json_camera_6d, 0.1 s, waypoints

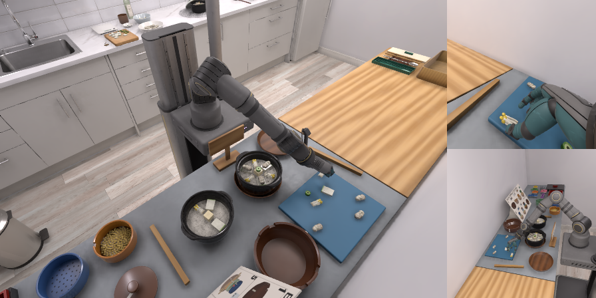R 366 79 837, 39 32 86, 71 48 -51, 23, tips 13 15 105, 13 64 106, 5 36 62. Base. Camera 727, -5 -69 -72
{"arm": {"position": [0.366, 0.079, 0.837], "rotation": [0.581, -0.813, 0.041, 0.713, 0.485, -0.506], "gripper": 0.023, "thumb": [0.013, 0.015, 0.105], "index": [0.013, 0.064, 0.106], "middle": [0.005, 0.036, 0.062]}, "base": [0.000, 0.000, 0.000]}

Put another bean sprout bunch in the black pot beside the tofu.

{"arm": {"position": [0.371, 0.085, 0.851], "rotation": [0.583, -0.811, 0.050, 0.717, 0.484, -0.501], "gripper": 0.015, "thumb": [0.013, 0.020, 0.104], "index": [0.013, 0.058, 0.105], "middle": [0.005, 0.036, 0.060]}, "base": [0.001, 0.000, -0.001]}
